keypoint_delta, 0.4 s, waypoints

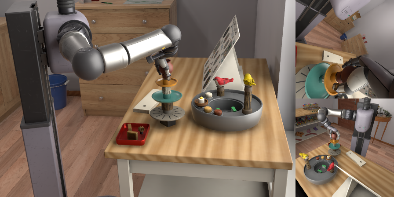R 38 477 1346, 17 97 15, -38 -7 92, 47, tips 12 9 104, 18 68 105, 3 69 105, -10 69 102. Base. Camera 672, -2 39 92, 100 5 0

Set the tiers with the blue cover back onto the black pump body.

R468512487570468533572469524t500500500i500500500m500500500r500500500 B500500500
